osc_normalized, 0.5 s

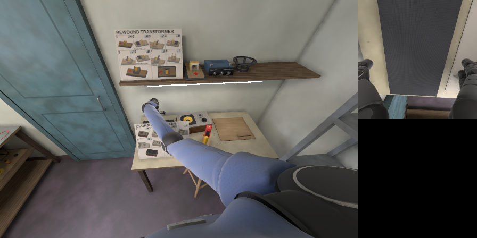R 996 -122 848, 1 0 -100, -97 26 -1, 152, tips 0 -113 161, 15 112 165, -15 113 165. Base. Head -20 44. Camera 136 -31 1753, 67 -24 -70, -34 -94 0

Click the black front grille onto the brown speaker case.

[0.017, -0.016, -0.089, 0.002, 0.001, -0.014, -0.99, 0.000, 0.035, 0.032, 0.000, -0.032, 0.016, 0.000, -0.031, 0.015, 0.000, 0.000, 0.000, 0.000, 0.000]
